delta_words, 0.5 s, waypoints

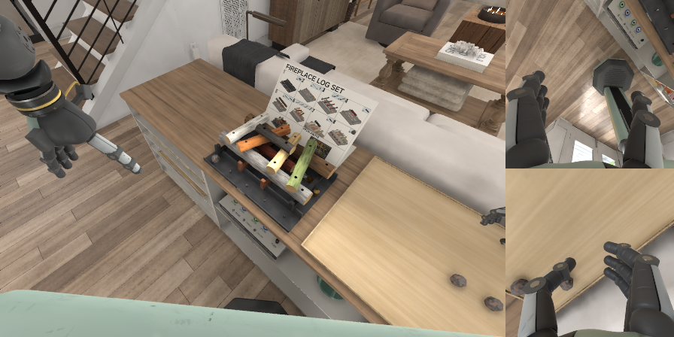R 755 645 252, -4 98 18, -18 -18 97, 43, tips 0 -31 145, 23 30 147, 0 30 147, -23 29 146. L -315 351 276, 0 100 0, 100 0 -8, 126, tips 0 76 145, 23 -74 147, 0 -74 147, -23 -74 147. Base. Camera 733, 0 80 61, 100 0 0

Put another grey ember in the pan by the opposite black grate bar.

R right 0 open 1t500500500i500500500m500501500r500500500 L right 1 B428392537
